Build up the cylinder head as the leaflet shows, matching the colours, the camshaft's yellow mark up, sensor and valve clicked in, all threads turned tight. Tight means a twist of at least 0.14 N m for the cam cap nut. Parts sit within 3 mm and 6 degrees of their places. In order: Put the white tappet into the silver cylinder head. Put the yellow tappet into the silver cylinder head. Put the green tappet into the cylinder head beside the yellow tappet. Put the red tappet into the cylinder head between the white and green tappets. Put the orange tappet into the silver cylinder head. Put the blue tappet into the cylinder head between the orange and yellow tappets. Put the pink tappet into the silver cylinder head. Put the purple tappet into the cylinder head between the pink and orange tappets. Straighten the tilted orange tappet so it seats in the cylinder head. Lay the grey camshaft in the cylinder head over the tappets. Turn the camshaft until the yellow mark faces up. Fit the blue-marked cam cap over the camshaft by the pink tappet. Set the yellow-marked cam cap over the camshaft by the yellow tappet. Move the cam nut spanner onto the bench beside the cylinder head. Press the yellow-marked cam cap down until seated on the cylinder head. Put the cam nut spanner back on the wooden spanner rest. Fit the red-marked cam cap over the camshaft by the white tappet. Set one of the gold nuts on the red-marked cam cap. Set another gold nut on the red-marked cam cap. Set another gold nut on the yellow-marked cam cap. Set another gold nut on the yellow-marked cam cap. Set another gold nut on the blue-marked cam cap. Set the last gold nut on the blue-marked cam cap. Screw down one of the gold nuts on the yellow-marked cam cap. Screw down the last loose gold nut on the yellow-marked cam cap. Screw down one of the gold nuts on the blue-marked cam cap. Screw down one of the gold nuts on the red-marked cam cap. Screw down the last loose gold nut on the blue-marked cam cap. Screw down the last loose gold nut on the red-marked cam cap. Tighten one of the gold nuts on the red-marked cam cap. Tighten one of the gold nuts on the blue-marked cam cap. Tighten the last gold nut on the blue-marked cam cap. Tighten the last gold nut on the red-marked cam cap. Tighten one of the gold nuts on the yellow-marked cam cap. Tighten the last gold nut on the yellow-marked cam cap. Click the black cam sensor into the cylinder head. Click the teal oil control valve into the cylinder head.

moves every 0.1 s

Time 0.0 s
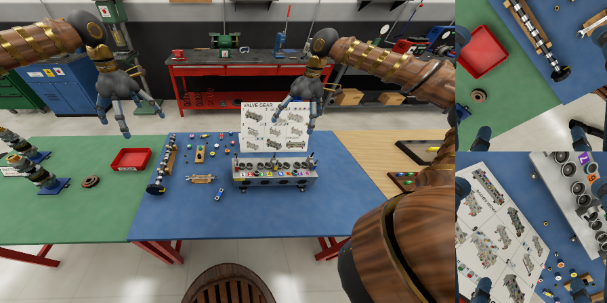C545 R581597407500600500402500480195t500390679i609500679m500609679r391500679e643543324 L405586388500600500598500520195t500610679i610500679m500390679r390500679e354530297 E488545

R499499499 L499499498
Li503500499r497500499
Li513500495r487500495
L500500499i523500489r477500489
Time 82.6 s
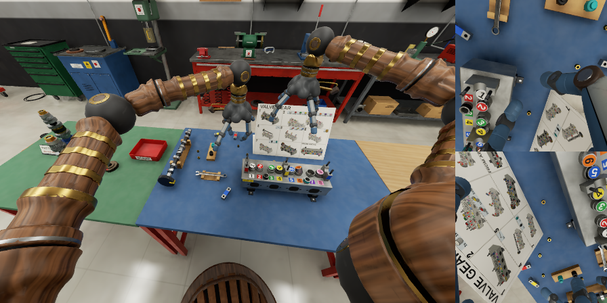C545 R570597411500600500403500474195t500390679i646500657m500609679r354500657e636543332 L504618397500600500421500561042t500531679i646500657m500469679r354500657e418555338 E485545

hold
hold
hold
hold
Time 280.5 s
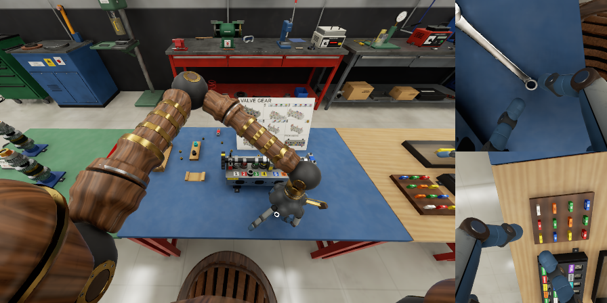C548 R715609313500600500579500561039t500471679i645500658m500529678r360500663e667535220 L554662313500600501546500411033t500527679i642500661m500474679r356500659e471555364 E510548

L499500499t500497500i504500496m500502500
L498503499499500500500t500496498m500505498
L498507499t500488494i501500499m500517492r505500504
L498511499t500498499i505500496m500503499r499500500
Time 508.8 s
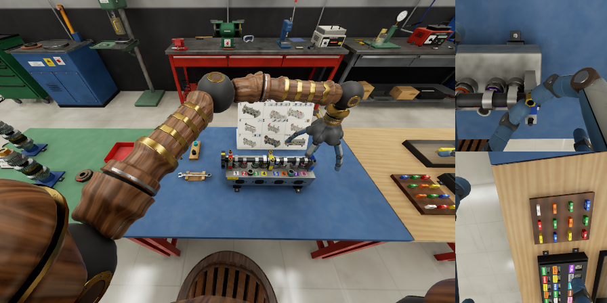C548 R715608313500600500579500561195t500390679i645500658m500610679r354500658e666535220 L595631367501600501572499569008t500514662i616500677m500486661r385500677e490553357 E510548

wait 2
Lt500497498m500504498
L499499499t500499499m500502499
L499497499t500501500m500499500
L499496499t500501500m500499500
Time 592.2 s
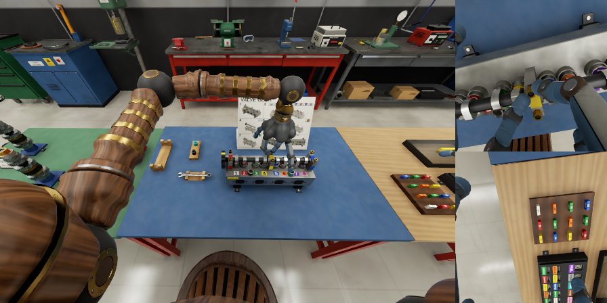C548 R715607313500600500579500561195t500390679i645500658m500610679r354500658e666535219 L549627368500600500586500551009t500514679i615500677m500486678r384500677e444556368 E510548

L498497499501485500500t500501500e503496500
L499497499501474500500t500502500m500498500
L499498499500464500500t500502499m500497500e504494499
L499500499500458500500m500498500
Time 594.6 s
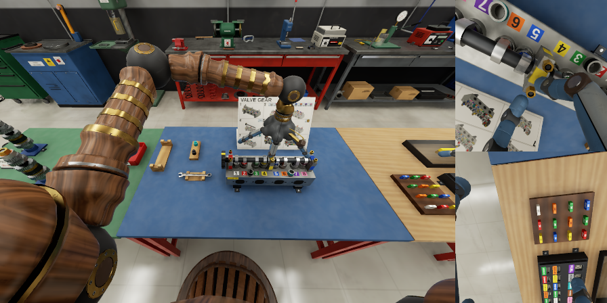C548 R715608313500600500579500561195t500390679i645500658m500610679r354500658e667535220 L549627368500600500479500402019t500520679i645500658m500481679r354500658e446538365 E510548

L498498499500452500500e505489497
L498500499500452500500
L499500499500452500500e506489496
L499500499500453499500
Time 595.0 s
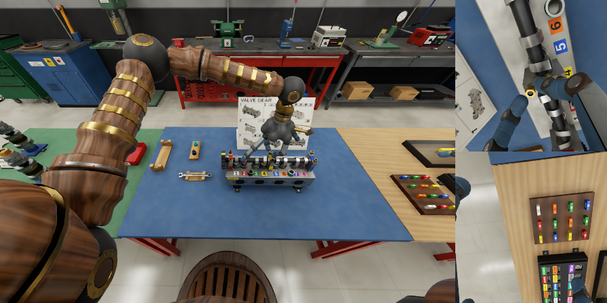C548 R715608313500600500579500561195t500390679i645500658m500610679r354500658e667535220 L549628368500600500550500413019t500520679i645500658m500481679r354500658e447533363 E510548

L499499499500457499500e505491497
L498500500500474500500
L499499499500491500500
hold
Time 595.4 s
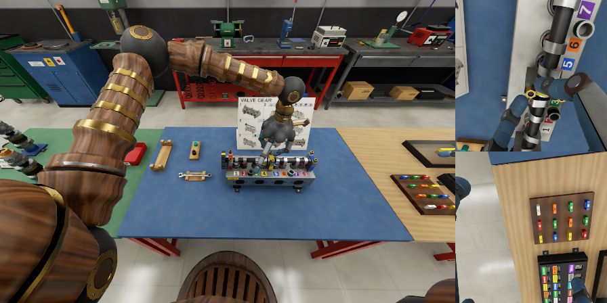C548 R715608313500600500579500561195t500390679i645500658m500610679r354500658e667535220 L549628368500600500581500441019t500520679i645500658m500481679r354500658e448530362 E510548

L498499499
hold
hold
L499499499500501500500t500494500m500505500
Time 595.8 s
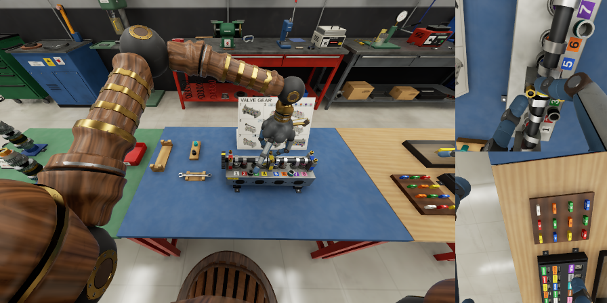C548 R715608313500600500579500561195t500390679i645500658m500610679r354500658e667535220 L549628368500600500581500441019t500520679i645500658m500481679r354500658e448530362 E510548

L499500499500502500500
L499500499500502500500t500494500m500505500
L499499499500503500500t500499499
L499499499500508500500t500496497i499500501m500505497r501500501
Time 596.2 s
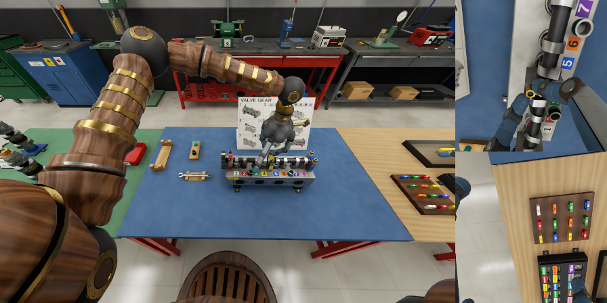C548 R715608313500600500579500561195t500390679i645500658m500610679r354500658e667535220 L549628368500600500579500438011t500515680i645500658m500484680r354500658e448530363 E510548

L498500499500515500500t500493496i494500505m500510494r506500505
L499499499500529499500t500490495i492500506m500513492r508500506e500507502
L499499499501542499500i492500506r508500506
L499499499501547500500i492500506r508500506
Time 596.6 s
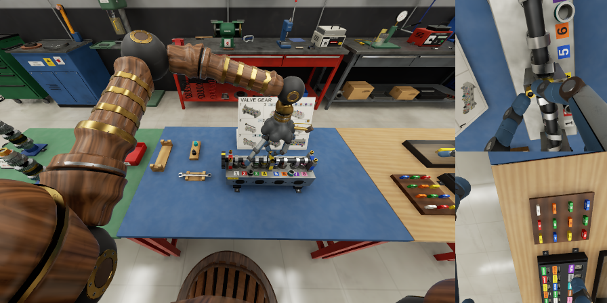C548 R715608313500600500579500561195t500390679i645500658m500610679r354500658e667535220 L549628368500600500547500412008t500514679i638500664m500485679r362500663e447533363 E510548

L499499499500547500500i492500505r508500506e502514504
L499499499500547500500t500492496i492500505r508500505
L499499499500548500500i492500505r508500505e502512503
L499499499500548500500i492500505r508500505
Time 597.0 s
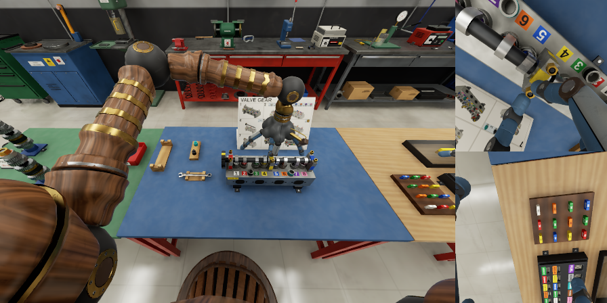C548 R715608313500600500579500561195t500390679i645500658m500610679r354500658e667535220 L549628368500600500476500403008t500513679i629500670m500485679r371500670e446538365 E510548

L499499499500548500500t500493496i492500505m501513493r508500505e502512503
L499499499500548500500i491500504r509500505
L499499499501547500500i492500504r507500504e503510502
L499499499501547500500
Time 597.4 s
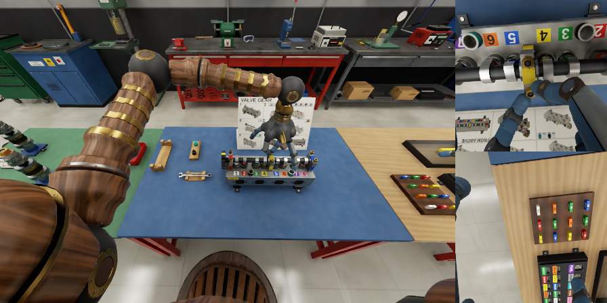C548 R715608313500600500579500561195t500390679i645500658m500610679r354500658e667535219 L549628368500600500418500443008t500513679i618500675m500485679r381500676e445543366 E510548

L499499498500548500500e503509502
L499499499500548500500
L499499499500547500500e503510502
L499499498500547500500
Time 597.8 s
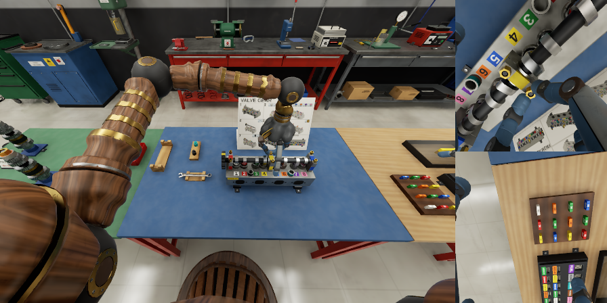C548 R715608313500600500579500561195t500390679i645500658m500610679r354500658e667535219 L549628368500600500401500513008t500514679i616500677m500485679r383500677e445547367 E510548

L499498498500548500500e503508501
L499499498500548500500
L499499498501548500500e503507501
L499498498501548500500e503503500
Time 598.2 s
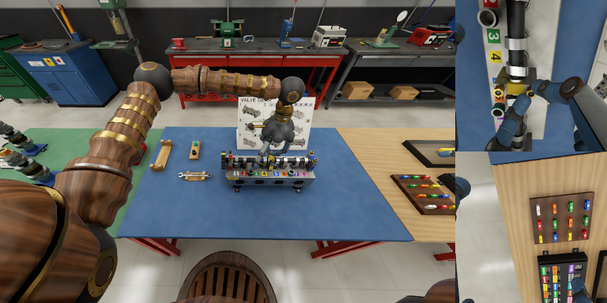C548 R715608313500600500579500561195t500390679i645500658m500610679r354500658e667535219 L549628368500600500435500576008t500514679i616500677m500486678r383500677e445551367 E510548

L498499498500547500500
L498498499500547500500e502508501
L498498499500548500500t500491495i499500500m502511494
L498499498500548500500e503506501
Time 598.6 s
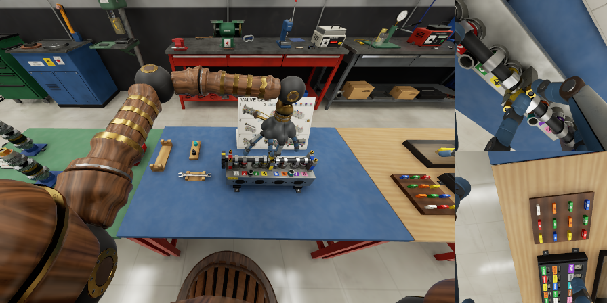C548 R715608313500600500579500561195t500390679i645500658m500610679r354500658e666535219 L549628368500600500502500600009t500514679i616500677m500486679r383500677e444553368 E510548

L498499499500547500500
L499499499500547500500e504503500
L498499499500545500500
L498498499500530500500
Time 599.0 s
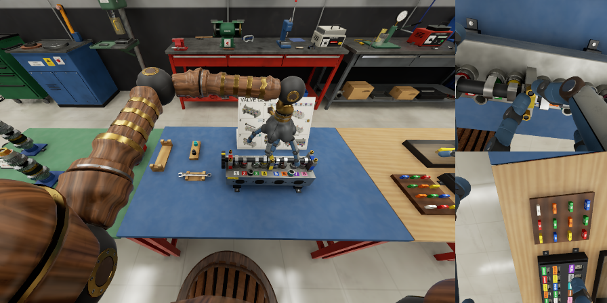C548 R715608313500600500579500561195t500390679i645500658m500610679r354500658e666535219 L549627368500600500566500575008t500514679i615500677m501486678r383500677e444555368 E510548

L498499499500512500500
hold
hold
hold
hold
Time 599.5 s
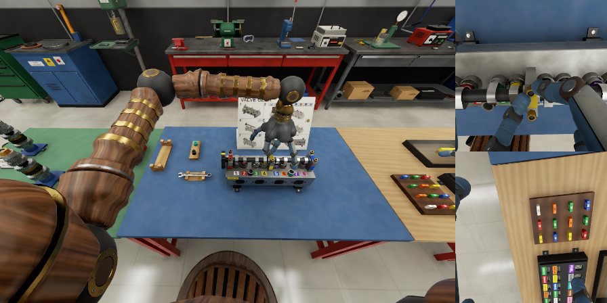C548 R715608313500600500579500561195t500390679i645500658m500610679r354500658e666535219 L549628368500600500574500567008t500514679i615500677m501486679r383500677e444555368 E510548

hold
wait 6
R494498501t500502500m500498500 L498498499t500492496m500509495
R489499503t500508500m500493500 L498497499t500497498m500504498
R484499505t500512500m500488500 L498496499t500501500m500499500
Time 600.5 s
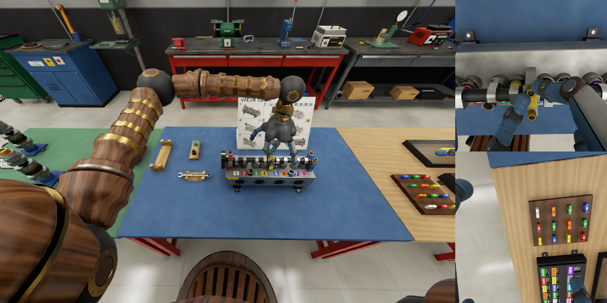C548 R712608314500600500579500561189t500396679i645500658m500604679r354500658e666535219 L549627368500600500574500567009t500515679i615500677m500486679r383500677e444555368 E510548

R481498506t500511500m500489500 L498493499t500501500
R477498508500499500500t500508500m500489500e500496505 L499489499t500501500m500498500
R473499510500497500500t500506500m500489500e500496506 L499485499500498500500t500502500m500497500
R467499513500494500500t500505500m500489500e500498507 L497483500501490500500t500504499i514500493m500496500r486500492
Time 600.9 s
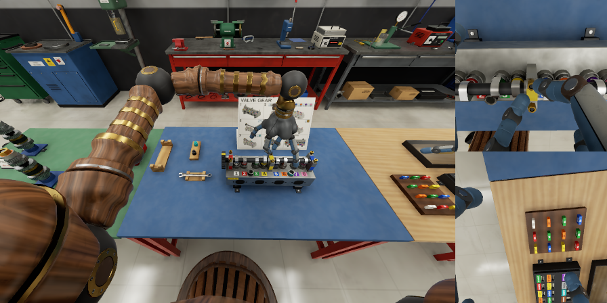C548 R702608318501600500577500563163t500407679i645500658m500590679r354500658e666533220 L549623368500600500572500570013t500517679i615500677m501484678r382500677e445553368 E510548

R462499515500489501500t500506500m500489500e501500508 L494483500501480500500i521500489r483500490e499488498
R459498516500485501500t500507500m500489500e501500510 L491484500500472500500i517500490r483500490e496487498
R458498517500483500500t500508500m500489500e502501512 L488485501500466500500i516500489r485500489e494487498
R457499518500480500500t500508500m500489500e502503514 L486487502500462501500i512500491r488500491e493488498
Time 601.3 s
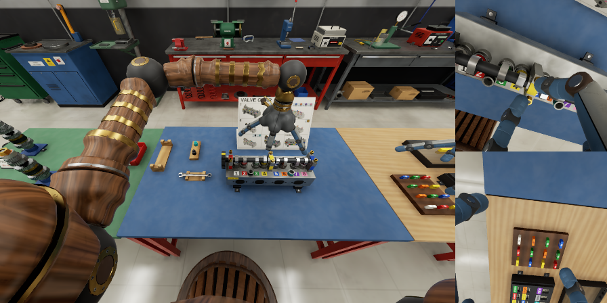C548 R685608326501600500560500580141t500416679i645500658m500576679r354500658e666532222 L545616369499600500534500594018t500520678i638500664m501481679r361500664e441547367 E510548

R457499518500478501500t500508500m500488500e503503516 L485489501500461501500i510500492r492500493e492488497
R458500518500477501500t500508500m500488500e503504518 L485492500500461501500r495500496e491489497
R458499518500476501500t500508500m500488500e503505520 L485492500500460501500e491488497
R457500518500475501500t500508500m500488500e503506522 L485493501501460501500i504500496e491488497
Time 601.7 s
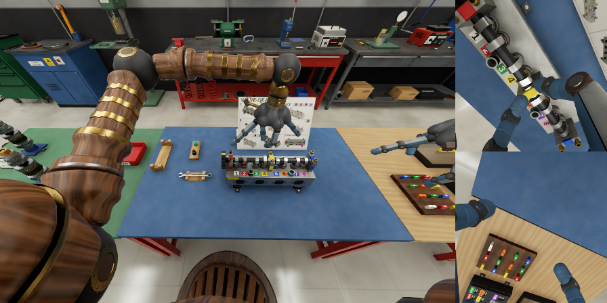C548 R667608334500600500528500596116t500426679i645500658m500562679r354500658e667532229 L539613369498600500474499596019t500520678i642500661m501481679r354500658e436541366 E510548

R457500518500474501500t500509500m500488500e502506524 L485494500501460501500i505500496e492489497
R458500518500473500500t500511500m500488500e502506526 L485495499501460501500e492489496
R457500518500472500500t500512500m500487500e501507527 L486496499501460501500e492488496
R457500519500473501500t500512500m500487500e501507529 L486496499501460500500i501500499e492488496
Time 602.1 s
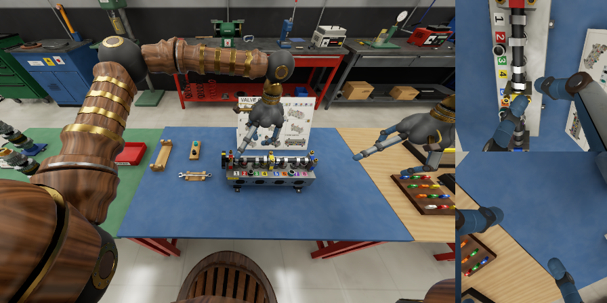C548 R649609343501600499486501599088t500440679i645500658m500548679r354500658e668534239 L534611369497600500423497564019t500520678i646500657m501481679r354500658e432535364 E510548

R458501519500473501500t500512500m500487500e500507531 L485497500501461500500e492488496
R458501519501474500500t500512500m500487500e499507532 L486498499501461501500e493488495
R457502518501475500500t500512500m500487500e497508533 L486498499501460501500e493499499
R458502518500476500500t500513500m500487500e496508535 L486499499502460501500e491508501
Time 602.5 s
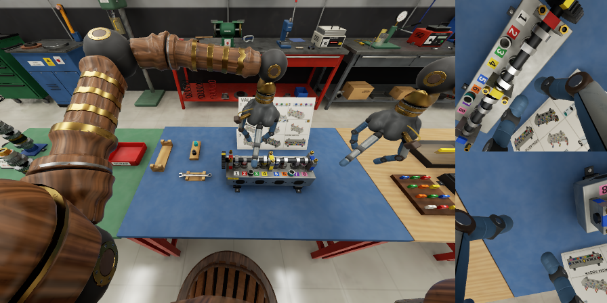C548 R631610352500600500449500586057t500455679i645500658m500532680r354500658e667536252 L528610369496600500400496508019t500520678i646500657m501481679r354500658e427531362 E510548

R457503518500477500500t500513500m500486499e494508537 L485499499502460501500e491502499
R457504517500479501500t500513500m500493499e493508536 L486500499502460500500e492494497
R459505516500480501500t500513500m500493499e492507536 L486500499502460500500e490505500
R460506516500483500500t500513500e490508536 L486500498502461501500e490510502
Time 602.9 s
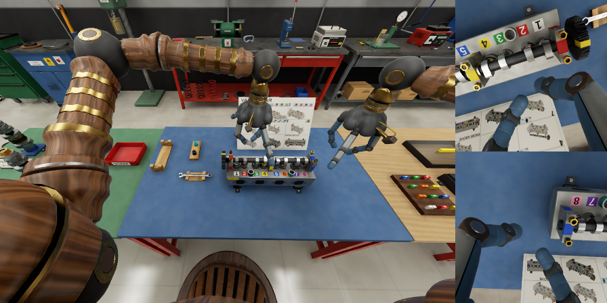C548 R613612360500600499424500565030t500472679i645500658m500522679r354500658e664538267 L522611369495600501414496449019t500520678i646500657m501481679r354500658e422531361 E510548

R462507515500486500500t500502499e489509535 L485502498502461501500e491500498
R467508513501490500500t500503498i497500503m500492497r503500503e490508529 L485502498502460501500e492498498
R473509510501495500500t500505500i501500500m500499500r499500500e492507524 L485502498502460500500e489508500
R479509507500498501500t500504500i500500501m500498499r501500500e493506519 L485503498502460500500
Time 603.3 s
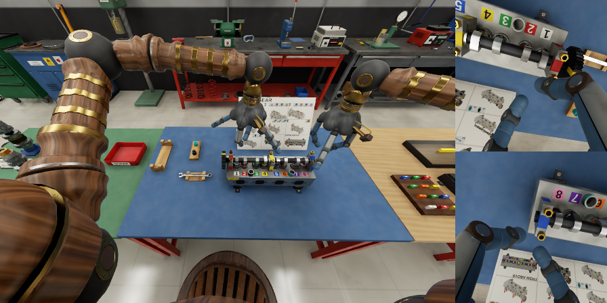C548 R600617365500600500417501555019t500478679i645500658m500517678r355500659e660541279 L516612369494600500459498409019t500520678i646500657m501481679r354500658e417532360 E510548

R483510505500499501500t500505498i496500503m500495497r503500502 L484504498502460501500
R489510502t500502500i501500499m500502501r498500498 L484505498503460501500e490499497
R494508500t500502500i501500499m500499500r496500496 L484506498503461500500e488514501
R497504500t500504498i495500504m500496498r498500498 L484507499503463500500
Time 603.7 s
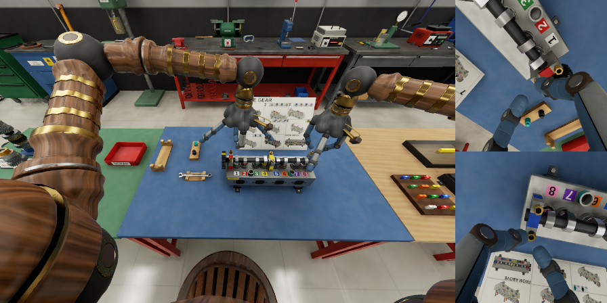C548 R596621366500600500416500555015t500482678i644500659m500516677r359500662e659543283 L509614368493600500518501402019t500520678i646500657m501481679r354500658e412532359 E510548

Rt500500501i501500499m500503502r497500497 L484509499503465501500
Rm500504502r494500494 L487510499503470501500
L490510499502476500500e496498498
L494510499501484500500
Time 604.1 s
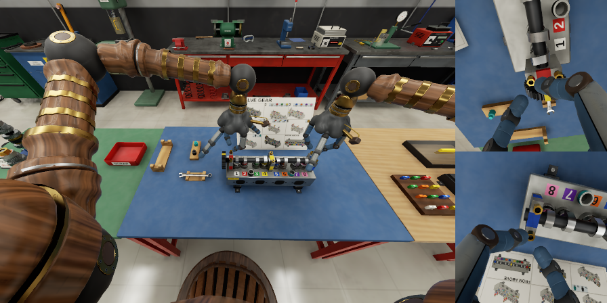C548 R596621367500600500416500555018t500481679i645500658m500519679r360500663e659544283 L505619368491600500557505418019t500520678i646500657m501481679r354500658e408532357 E510548

Ri501500499 L497508499501491500500
L498505499500496500500
hold
hold
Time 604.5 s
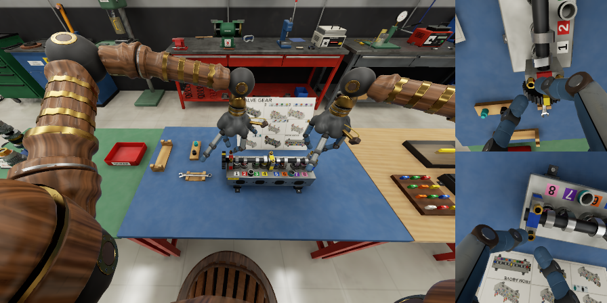C548 R596621367500600500416500555018t500481679i646500658m500519679r360500663e659544283 L504621368491600500561505421019t500520678i646500657m501481679r354500658e408532357 E510548

hold
R499500499500503500500 L499505498
R499502499500508500500 L499511498
R499503499500513499500 L499513498
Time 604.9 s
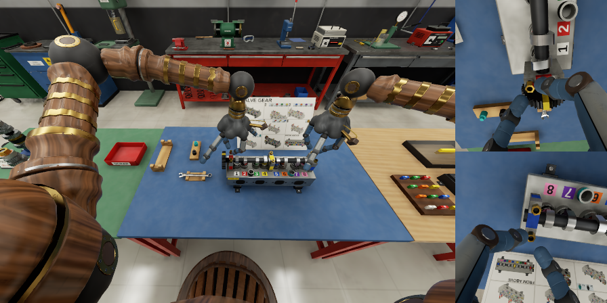C548 R596622367500600500421500562018t500481679i646500658m500519679r360500663e659544283 L504624368491600500561505421019t500520678i646500657m501481679r354500658e408534358 E510548

R499502499500517499500 L499511499
R499501500501521500500 L499507499
R499502500501524500500e498497502
R499503499500523500500
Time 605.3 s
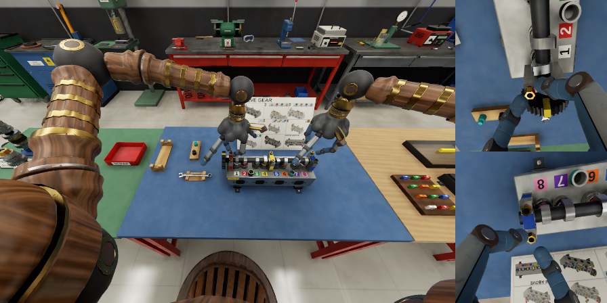C548 R596623367500600500446500584018t500481679i646500658m500519679r360500663e659542283 L505627368491600500561505421019t500520678i646500657m501481679r354500658e409536359 E510548

R499503499500519500500
R499507499500511500500
R498510499
R498507499
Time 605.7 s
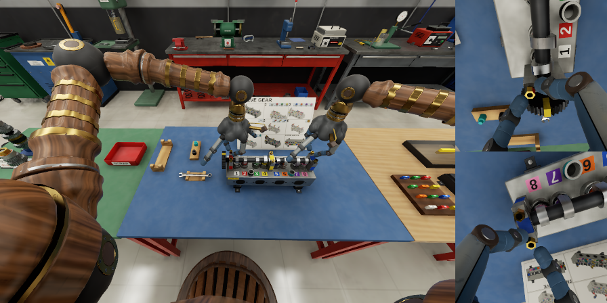C548 R596627367500600500458500591018t500481679i646500658m500519679r360500663e659543284 L504627368491600500561505421019t500520678i646500657m501481679r354500658e409536359 E510548

R499501499500500500500
Re499499502
hold
hold
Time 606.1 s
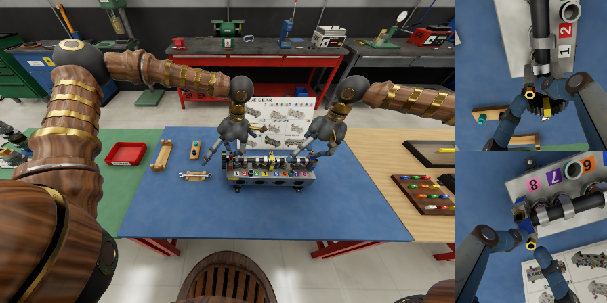C548 R596627367500600500458500591018t500481679i646500658m500519679r360500663e659543284 L504627368491600500561505421019t500520678i646500657m501481679r354500658e409536359 E510548

R499500500500501500500t500503500m500497500 L498500499500501500500t500498500m499502500
R499500500500502500500t500506500m500495500 L498500500500503500500t500496500m499504500
R499499500500507500500 L499500500500508500500m500504500e501502501
R499499499500515500500m500495500 L499499499499514500500t500496500m500505500
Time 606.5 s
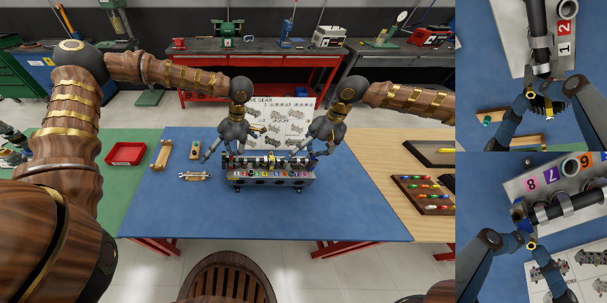C548 R596627367500600500466500594011t500485680i646500658m500515679r360500663e658543284 L504627368491600500554505416012t500516678i646500657m500484679r354500658e408536359 E510548

R499499499500527500500t500500499m500494500e497494503 L499499499498526500500t500496500m500501500
R499499499500538500500t500504498m500497498 L499500499497536500500t500496500m500500499
R498499500500542500500t500507497i496500503m499492495r496500497e496492503 L499500499496540500500t500500499m501504498e500510503
R499499499500543500500t500511495i492500506m499489492r501500501 L499500499496541500500t500497498i497500502m501509496r501500501
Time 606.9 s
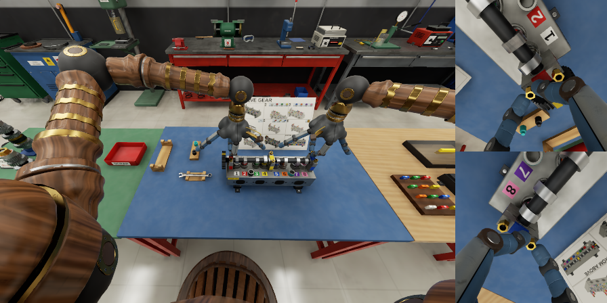C548 R596627367500600499522501598009t500486680i643500659m500514679r358500662e658540284 L504627368491600500503500400011t500515679i646500657m499484679r354500658e408539359 E510548

R499499499501543500500i492500506m499488493r505500504e496491502 L499499499497541500500t500494496i493500506m501513494r505500505
R499499500501543500500i492500506m499488493r509500507 L499499499497541500500t500492496i492500506m501514493r508500507e499509502
R499498500500544500500i492500506r509500506 L499499498496543500500i492500506r508500507
R499499500500542500500i492500505r506500505 L499499498496542500500i492500506m501512493r508500506e500509502
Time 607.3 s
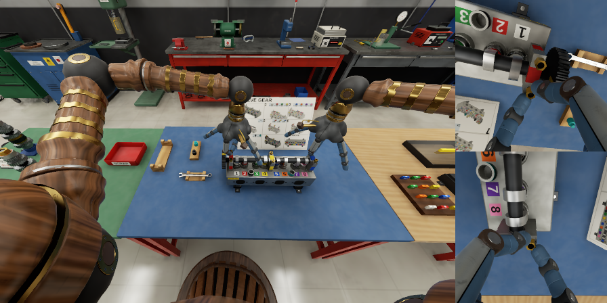C548 R596627367500600500577500564008t500486680i634500667m500514679r368500669e656535284 L504627368492600500443495418008t500513678i637500665m499486679r362500665e407543360 E510548

R499499499500526500500i492500505m500488493r506500504 L499499499498526500500i492500505r509500506
Ri492500505r508500505 L499499498500509500500i492500505r507500505
Ri493500504m501488493r506500504 Li492500505r508500505
Ri493500504r504500502 Li492500505r508500505
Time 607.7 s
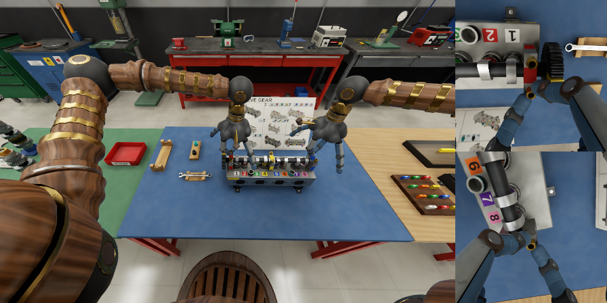C548 R596627367500600500586501551008t500486679i624500672m500514679r375500673e656534284 L504627368492600501430495429008t500514678i627500671m499486679r372500671e407544360 E510548

Rt500507496m500491495 L499499499500499500500t500495497i495500503m502509495r504500502
R499498500500497499500t500502499i501500500m500497499r499500499 L499499499500496500500t500498499i501500499m501503499r497500498
R499498500500492499500t500499500i504500498m500501500 L499498498500491500500t500501500i505500497m500499500r494500497
R499497499500482500500t500499500m500501500r498500499e500504503 L499498498501482500500t500501500m500499500
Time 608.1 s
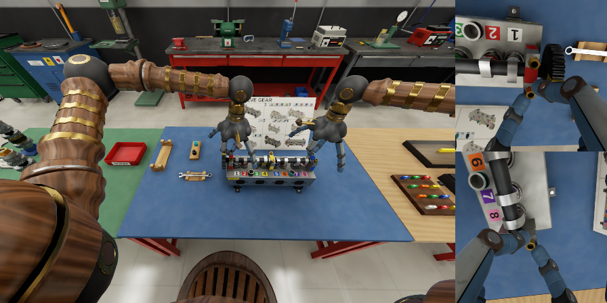C548 R596627367500600500581500559011t500485680i624500673m499515679r375500673e656534284 L504627368492600500438495422011t500515679i627500671m499484680r370500670e407544360 E510548

R500497499500471500500t500498499m501502499 L499498499503471500500t500502500m500499500
R500498499500463500500t500498499m500502499e502510502 L499498499504462500500t500503500m500498499e503494500
R499499499500460500500t500496500m500504500 L499499499504456500500t500503500m499498499e503491499
R499499499500458500500t500497500m500503500 L499500499504454500500m499498499
